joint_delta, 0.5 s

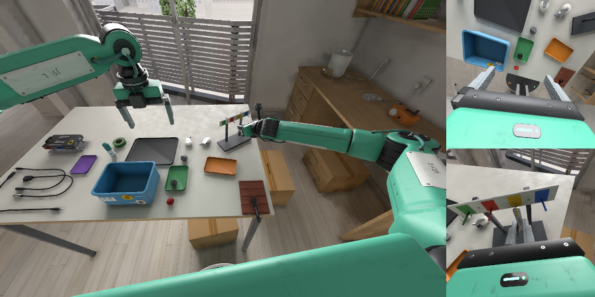R joints 70 48 -90 96 -152 31 -123, 749 -203 108, 77 34 -53, 40 -92 0, 11. L joints 102 36 -87 101 -79 98 -114, 570 143 319, 0 0 -100, 0 -100 0, 110. Torso joints 645. Camera 135 -13 635, 67 -11 -73, -16 -99 0

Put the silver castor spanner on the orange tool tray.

R483547518573489543535489
